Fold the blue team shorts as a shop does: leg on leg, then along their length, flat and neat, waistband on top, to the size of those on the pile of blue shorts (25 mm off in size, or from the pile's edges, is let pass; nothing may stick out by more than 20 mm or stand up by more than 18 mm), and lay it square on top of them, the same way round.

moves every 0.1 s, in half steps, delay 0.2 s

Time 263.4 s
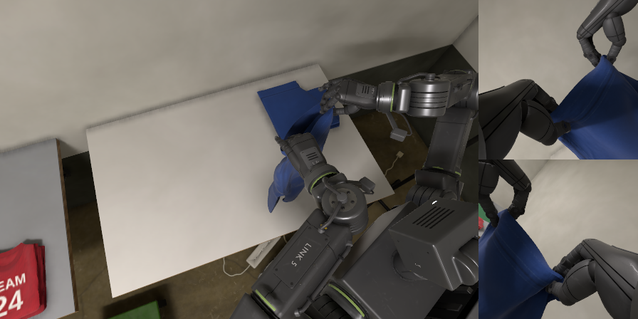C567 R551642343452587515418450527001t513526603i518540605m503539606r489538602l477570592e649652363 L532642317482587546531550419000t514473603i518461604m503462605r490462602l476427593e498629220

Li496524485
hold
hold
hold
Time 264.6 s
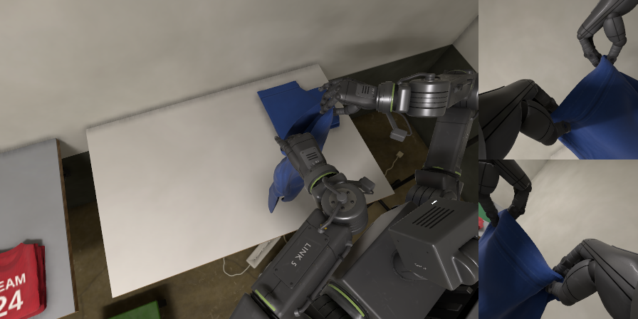C567 R551642343452587515418450527001t513526603i518540605m503539606r489538602l477570592e649652363 L532642318482587546531550419000t514473603i518461604m503462605r490462602l476427593e498629220

hold
hold
hold
hold
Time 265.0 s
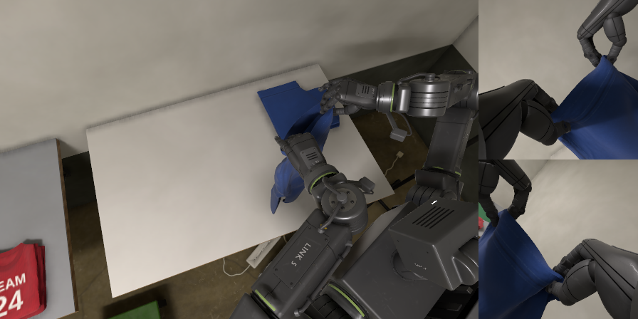C567 R551642343452587515418450527001t513526603i518540605m503539606r489538602l477570592e649652363 L532642318482587546531550419000t514473603i518461604m503462605r490462602l476427593e498629220

hold
hold
hold
hold
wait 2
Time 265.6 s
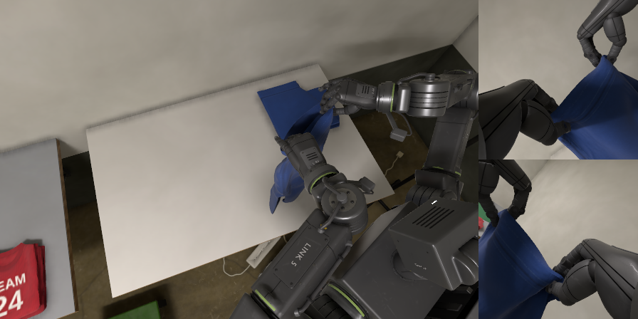C567 R551642343452587515418450527001t513526603i518540605m503539606r489538602l477570592e649652363 L532642318482587546531550419000t514473603i518461604m503462605r490462602l476427593e498629220

hold
hold
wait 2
B497503494
B492509481
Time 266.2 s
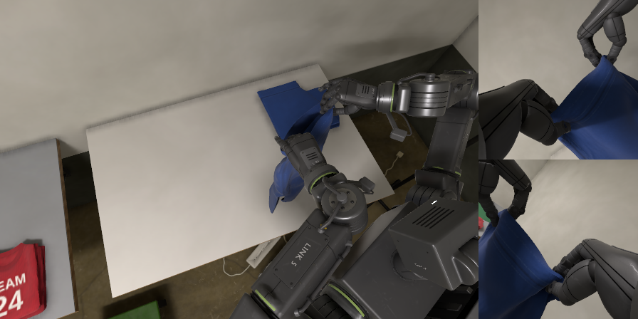C567 R551642343452587515418450527001t513526603i518540605m503539606r489538602l477570592e649652363 L532642318482587546531550419000t514473603i518461604m503462605r490462602l476427593e498629220

R502496493 B486516464
B480522450
B475528440
B473531434
